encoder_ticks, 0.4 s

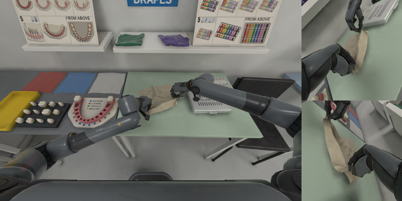R joints 45 64 -62 104 79 -36 -23, 593 -166 864, 17 -1 -99, 43 90 7, 0, tips 17 43 121, 24 57 124, 6 55 123, -14 43 57. L joints 23 40 -56 123 13 -68 45, 479 27 871, 6 -1 -100, -88 47 -6, 0, tips 18 -46 121, 24 -55 123, 6 -55 123, -14 -43 56. Torso joints 673. Base. Head 0 52. Camera 119 0 1421, 62 0 -79, 0 -100 0
2561,2779,1344,3226,2942,1644,1782,0,17,43,121,24,57,124,6,55,123,-14,43,57,2305,2508,1414,3449,2193,1277,2564,0,18,-46,121,24,-55,123,6,-55,123,-14,-43,56,673,0,0,2048,2049,2641

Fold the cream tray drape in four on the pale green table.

2559,2784,1345,3235,2937,1645,1788,0,18,53,117,23,50,122,6,50,121,-13,43,57,2302,2510,1414,3455,2189,1275,2566,0,19,-54,117,23,-49,121,6,-50,121,-13,-43,56,673,-17,0,2048,2049,2640
